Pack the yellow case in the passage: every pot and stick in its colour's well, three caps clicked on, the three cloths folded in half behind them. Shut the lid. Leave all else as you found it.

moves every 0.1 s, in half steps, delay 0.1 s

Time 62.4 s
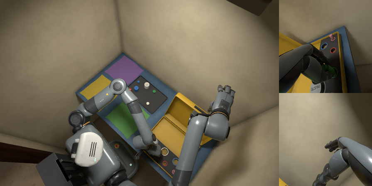C565 R586673323525588540547453575096t517487622i529606623m506607625r482607621e520677215 L522793276500600500403500526018t517473624i525438625m506438625r486457556e468706357

L500510500500500497500
L503512500500500497500
L500514500500500497500
L500514500
L500514500
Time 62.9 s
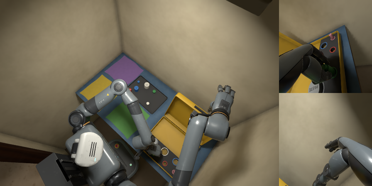C565 R586673323525588540547453575096t517487622i529606623m506607625r482607621e520677215 L523796276503600500403503526018t517473624i525438625m506438625r486457556e468708357

L500516500
L500516500
L500514500
L500510500
hold
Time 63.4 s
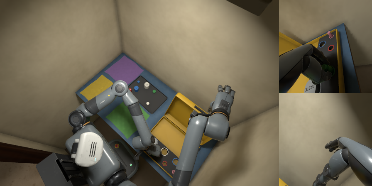C565 R586673323525588540547453575096t517487622i529606623m506607625r482607621e520677215 L523800276503600500403503526018t517473624i525438625m506438625r486457556e470710356

L499502502
hold
hold
hold
Lt502492498i500505499m500503499
Lt500501500i500501500m500501500
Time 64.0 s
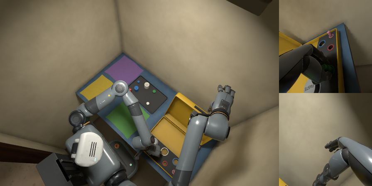C565 R586673323525588540547453575096t517487622i529606623m506607625r482607621e520677215 L523801276503600500403503526019t517473624i525437625m506438625r486457556e470711357

Li500499500m500499500
Lt500501500i500498500m500498500
Lt500501500i500498500m500497500
Lt500502500i500497500m500497500
Lt500507500i501491500m500492500r500502504
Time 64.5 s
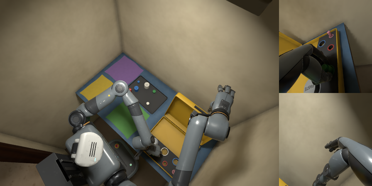C565 R586673323525588540547453575096t517487622i529606623m506607625r482607621e520677215 L523800276503600500403503526024t517476624i525435625m506435625r486457556e470711357

Lt500505500i501492500r500503506
Lt500502500i500495499r500502507
Lt500499500r500501506
Lr500500504
hold
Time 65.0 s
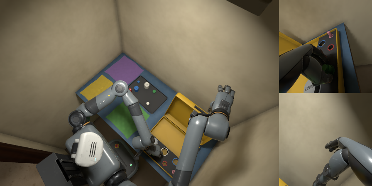C565 R586673323525588540547453575096t517487622i529606623m506607625r482607621e520677215 L523800276503600500403503526035t517479624i526427625m506428625r487460566e470711356

Lr500500501
Lr500500501
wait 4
L500496500
L500490500
L498482499
L498472499
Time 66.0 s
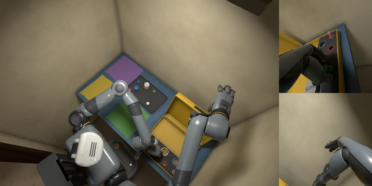C565 R586673323525588540547453575096t517487622i529606623m506607625r482607621e520677215 L523799276503600500403503526035t517479624i526427625m506428625r487460567e469710357

L500464500
L500462500
L500468500
L500476500
L500486500
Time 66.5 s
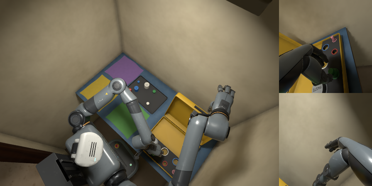C565 R586673323525588540547453575096t517487622i529606623m506607625r482607621e520677215 L523790276503600500403503526035t517479624i526427625m506428625r487460567e467705358

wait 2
L500500500
hold
L499500504500498500500t500499500i500501500
L495498512500496500500
L492498525500492500500
